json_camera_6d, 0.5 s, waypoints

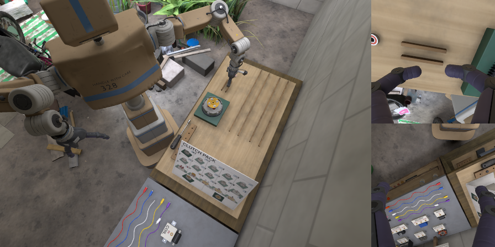R -385 90 724, 4 39 92, 87 -47 16, 126, tips 0 -74 146, 0 74 147. L 293 -279 1216, 3 39 92, -30 88 -36, 31, tips 0 24 130, 0 -24 131. Base. Camera 1961, -4 -39 -92
{"right": {"position": [-0.385, 0.090, 0.724], "rotation": [-0.492, -0.796, 0.353, 0.870, -0.467, 0.159], "gripper": 0.126, "thumb": [0.000, -0.074, 0.146], "index": [0.000, 0.074, 0.147]}, "left": {"position": [0.293, -0.279, 1.216], "rotation": [0.952, 0.267, -0.147, -0.304, 0.881, -0.362], "gripper": 0.031, "thumb": [0.000, 0.024, 0.130], "index": [0.000, -0.024, 0.131]}, "base": [0.000, 0.000, 0.000]}

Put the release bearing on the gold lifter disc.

{"right": {"position": [-0.385, 0.089, 0.724], "rotation": [-0.492, -0.796, 0.353, 0.870, -0.467, 0.159], "gripper": 0.126, "thumb": [0.000, -0.074, 0.146], "index": [0.000, 0.074, 0.147]}, "left": {"position": [0.360, -0.364, 1.301], "rotation": [0.969, -0.240, 0.065, 0.247, 0.890, -0.384], "gripper": 0.031, "thumb": [0.000, 0.024, 0.130], "index": [0.000, -0.024, 0.131]}, "base": [0.000, 0.000, 0.000]}
